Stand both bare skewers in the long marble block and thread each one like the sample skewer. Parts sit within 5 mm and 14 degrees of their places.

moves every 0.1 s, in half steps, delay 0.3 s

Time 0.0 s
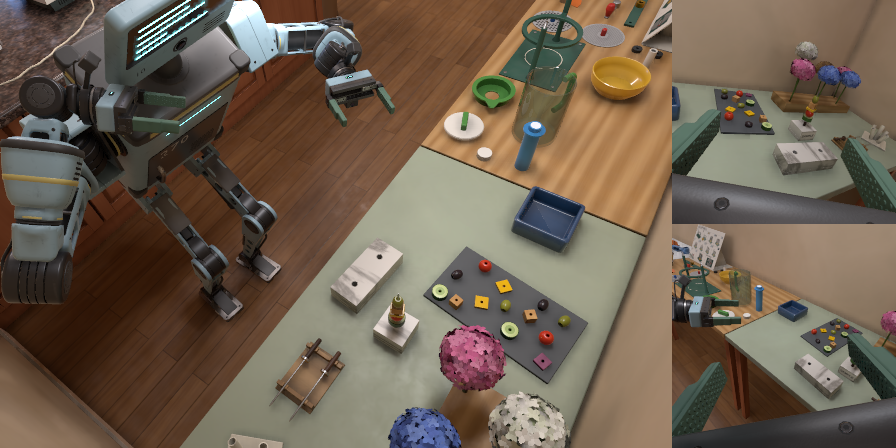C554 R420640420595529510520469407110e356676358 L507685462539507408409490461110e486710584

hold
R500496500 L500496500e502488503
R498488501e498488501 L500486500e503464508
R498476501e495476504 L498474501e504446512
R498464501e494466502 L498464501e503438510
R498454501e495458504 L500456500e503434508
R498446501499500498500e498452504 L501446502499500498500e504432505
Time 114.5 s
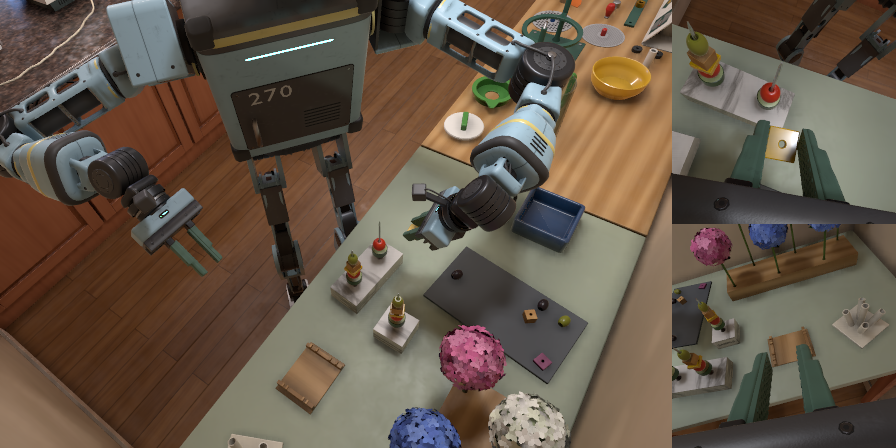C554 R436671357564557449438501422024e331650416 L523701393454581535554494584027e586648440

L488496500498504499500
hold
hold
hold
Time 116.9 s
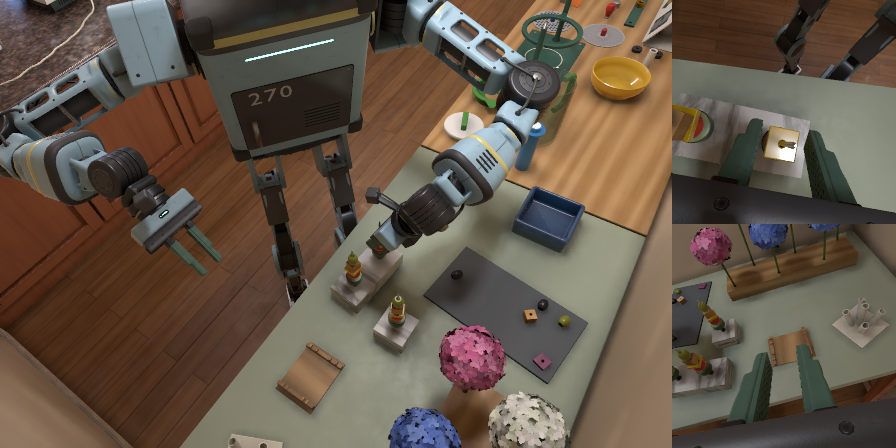C554 R436671357564557449438501422024e331650416 L507716399460585534565500576039e581654436

L537486473500506500497
L541490478500518500500
L535498488501530498500
L528504496501534498500
L523506500501536498500
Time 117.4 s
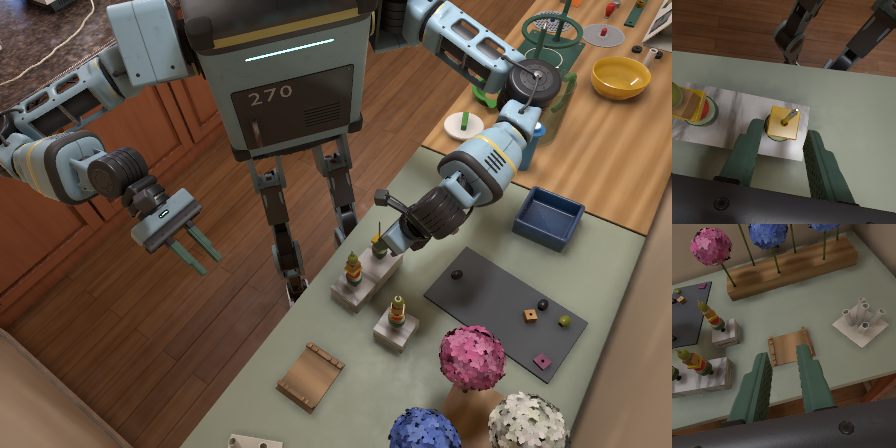C554 R436671357564557449438501422024e331650416 L513714395461585535568500574036e581653436

L521508503501538498500
L520510505499538497500
L520510505499536497500e483492485
L520510502501536498500e483490485
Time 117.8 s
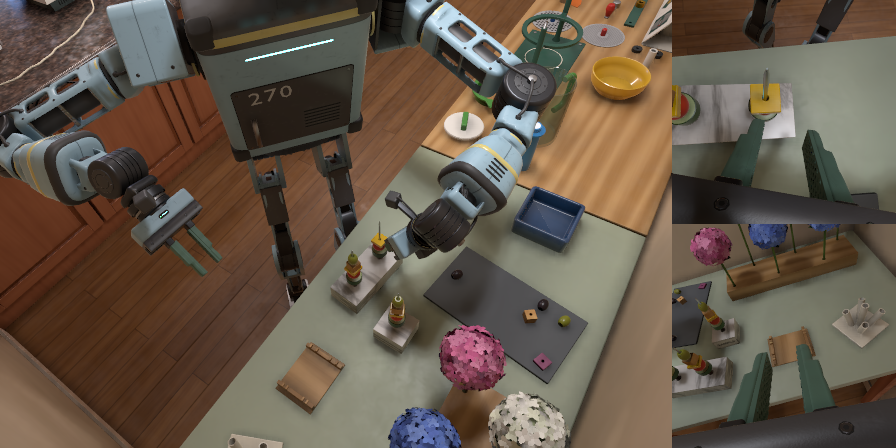C554 R436671357564557449438501422024e331650416 L519715395473585545584499554036e578653433

L522508499498538499500
L523510497498538499500
L527506490498536499500
L529508490500536500500
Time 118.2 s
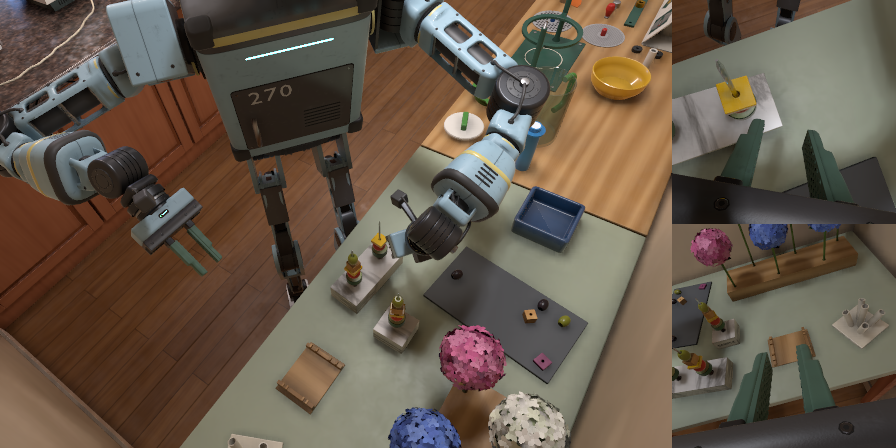C554 R436671357564557449438501422024e331650416 L523717396488585550596498528036e574651429

L532508486497536501500
L532508482496536502500
L534506478496536502500
L535506477496536502500
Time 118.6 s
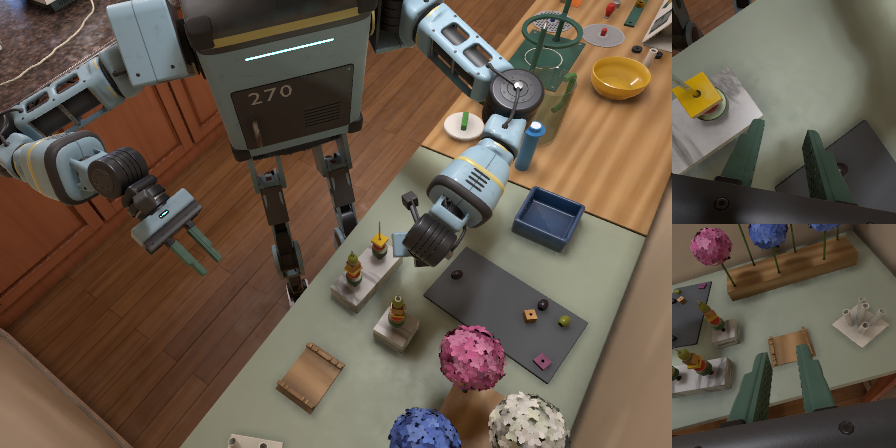C554 R436671357564557449438501422024e331650416 L529719394502586551600498500036e571651427

L537506473496538502500
L539506470495538504500e495488492
L543504467497536505500
L544504466495536504500
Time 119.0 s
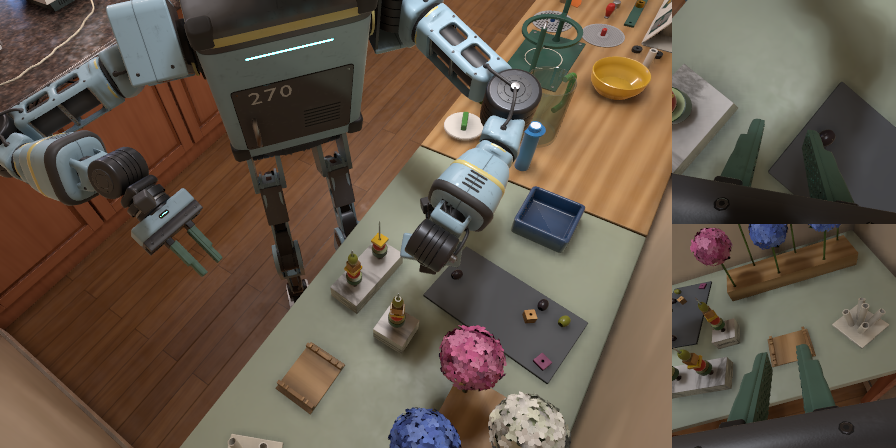C554 R436671357564557449438501422024e331650416 L537720389514587547596500473036e570650426

L543506467496536502500
L545506468496536502500
L546506469499538502500
L549506469497538501500
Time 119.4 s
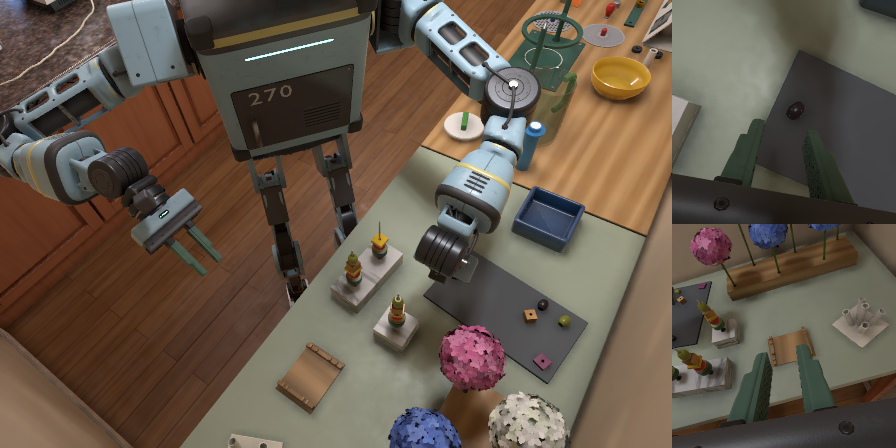C554 R436671357564557449438501422024e331650416 L546721382523589539585501447036e569648425

L549506469498536499500
L552506471499536497500
L552508471499536497500e502492501
L554508472500536496500e503492502
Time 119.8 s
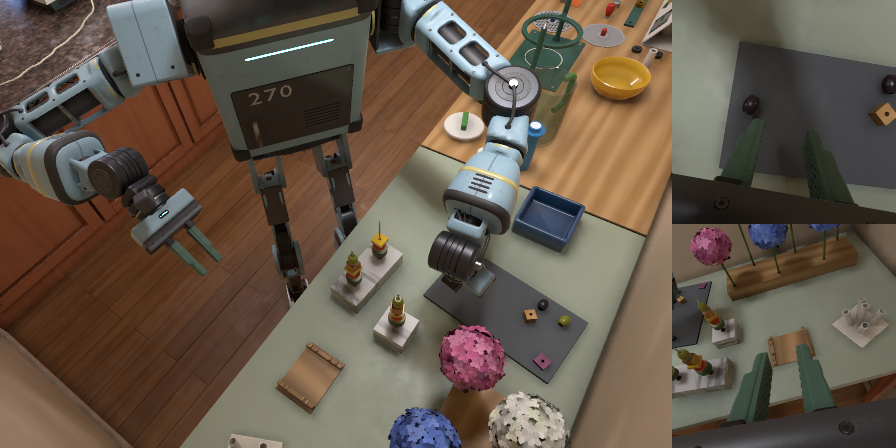C554 R436671357564557449438501422024e331650416 L556723375532590530566501425036e569648425

L553508474500538496500e505496503
L554512476501536494500e509500505
L558508474500536493500e509498505
L556510477501536491500
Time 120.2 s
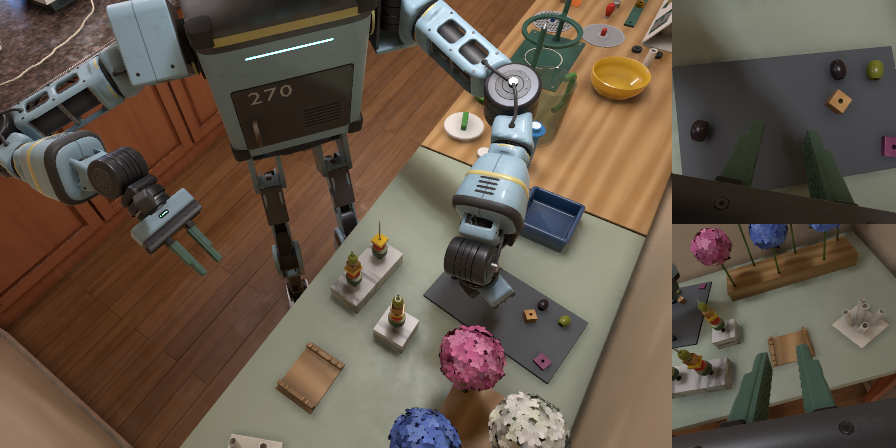C554 R436671357564557449438501422024e331650416 L568724368541589520543500410036e570646425

L548504478500530493500
L538508483501524494500
L526504488500518496500
L516504493499510497500
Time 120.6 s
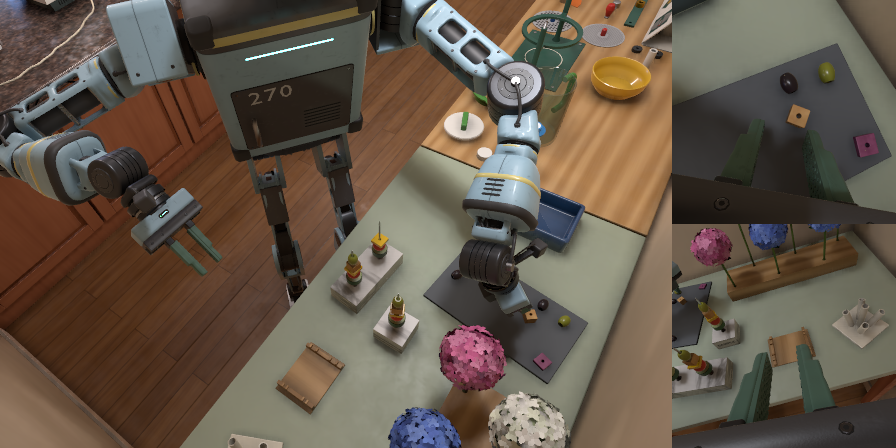C554 R436671357564557449438501422024e331650416 L580726363550586509518500402036e572646426

L508502498500504500500
L503500499500502500500
hold
L498500499
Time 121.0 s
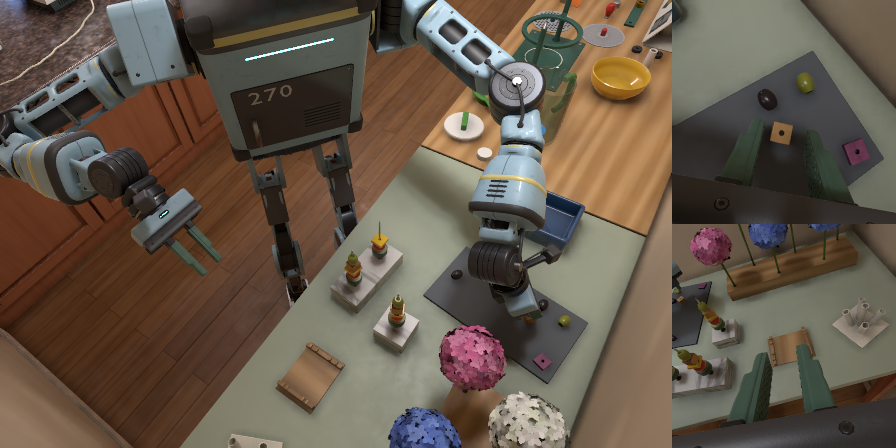C554 R436671357564557449438501422024e331650416 L585727361553585503507500400036e573647427

L500504500
L503522499
L507540500
L509546501
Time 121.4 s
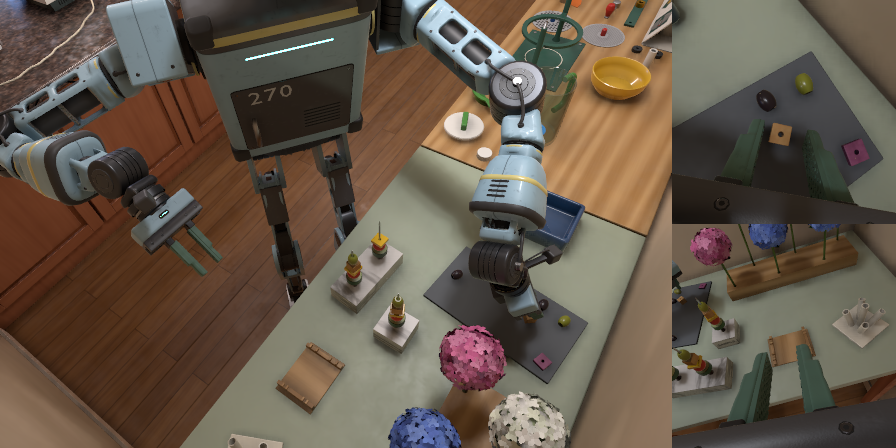C554 R436671357564557449438501422024e331650416 L585727361553585503506500400036e573647427

L507540500498500499500
L504530500
L504520500
L504510500
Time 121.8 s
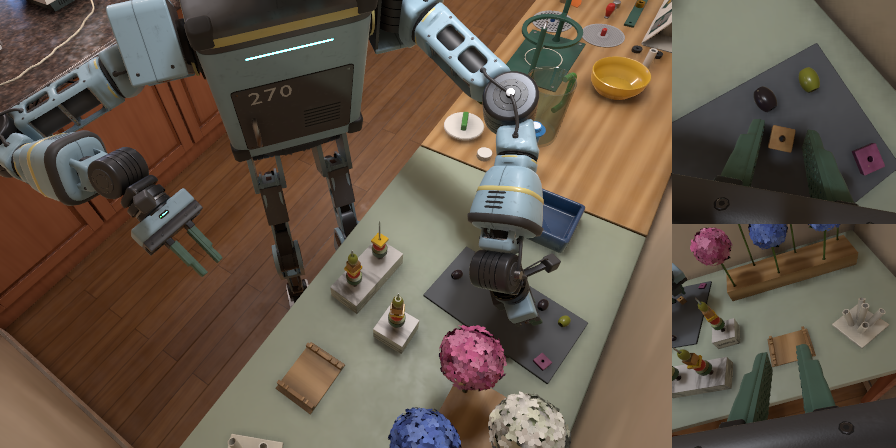C554 R436671357564557449438501422024e331650416 L587735361553585503506500400036e571652426

hold
hold
L500500500500500500497
L500500500500500500496
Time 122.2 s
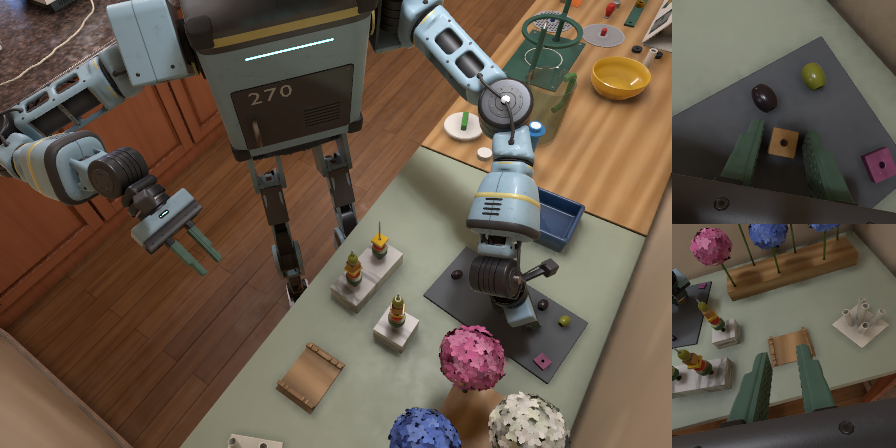C554 R436671357564557449438501422024e331650416 L588739361554584503506499400036e569655426

hold
L500500500500500500497
hold
L500500500500500500497
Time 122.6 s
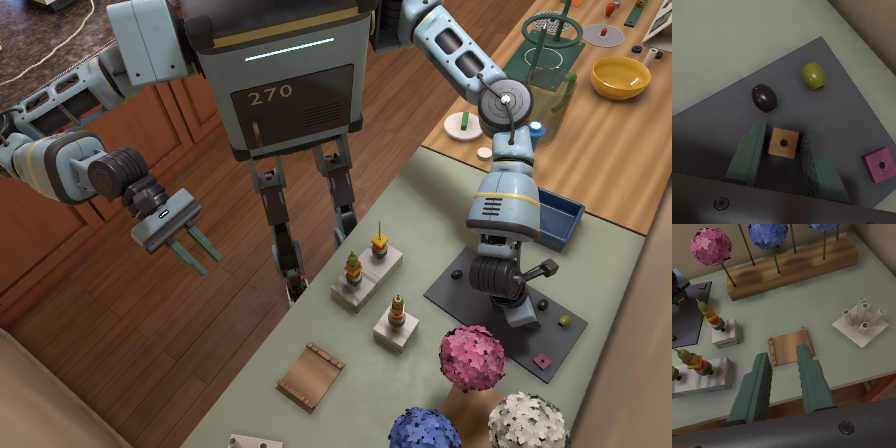C554 R436671357564557449438501422024e331650416 L588739361554584503506499400032e569655426

hold
L500500500500500500497
hold
L500500500500500500497
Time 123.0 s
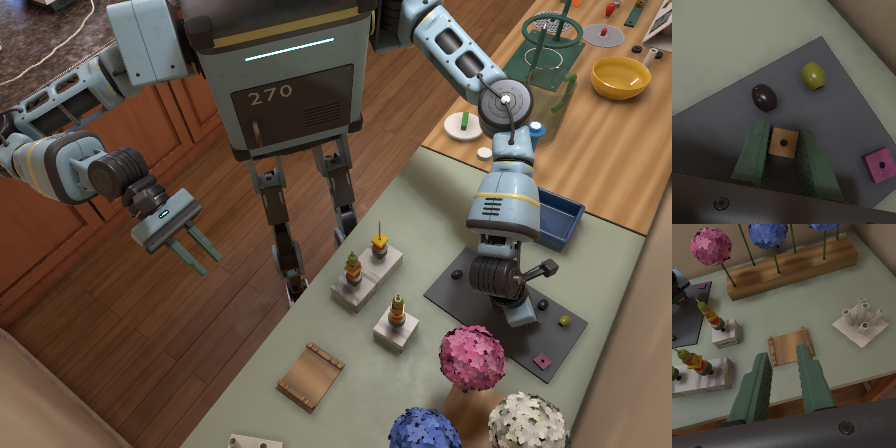C554 R436671357564557449438501422024e331650416 L588739361554584503506499400026e569655426

hold
hold
hold
hold
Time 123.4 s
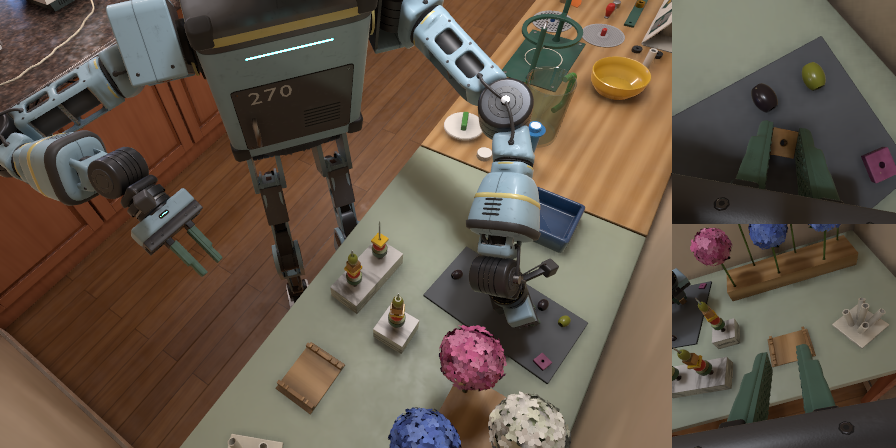C554 R436671357564557449438501422024e331650416 L588739361554584503506499400021e569655426

L500478500
L497454501
L491442504500502500500e523454504
L476444509502506501500
L455446520502510501500
L434452528502514501500
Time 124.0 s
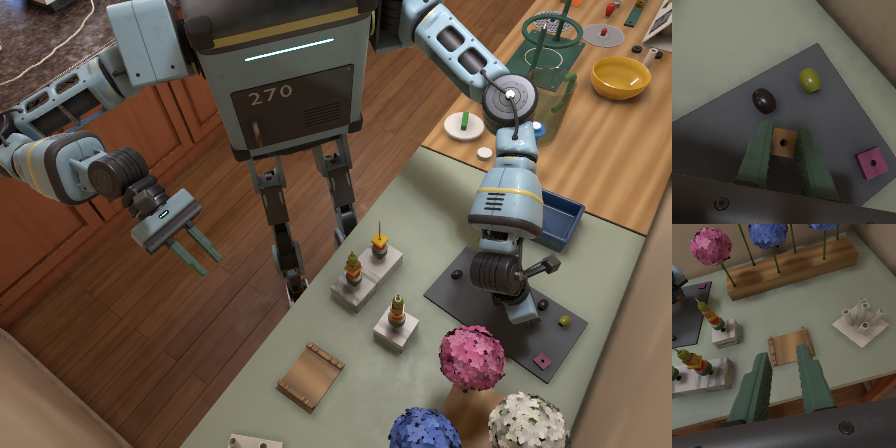C554 R436671357564557449438501422024e331650416 L588734361554584502506499400021e571652427

L422456533503518502500
L419456533503518502500
L418456532502518501500
L418456535503518499500e498468496
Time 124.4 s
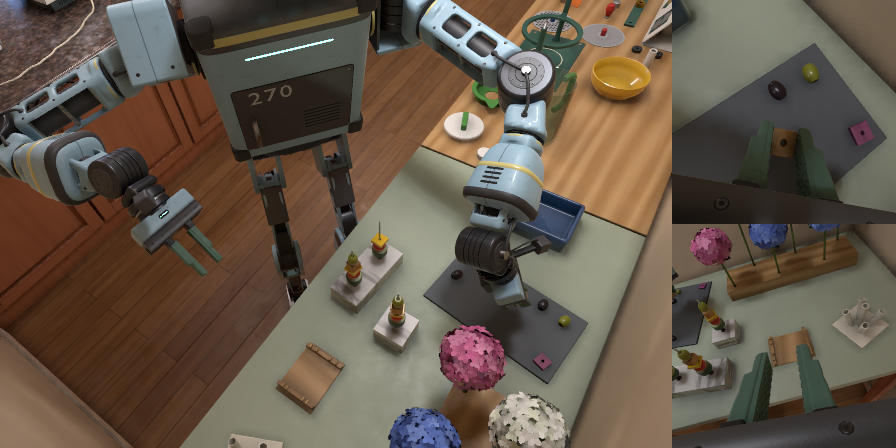C554 R436671357565557449438501422024e331650416 L578722365553585499498500400020e577642429

L418456535502518497500e489466491
L419456533503518495500
L418456532501518494500
L417458534501518494500
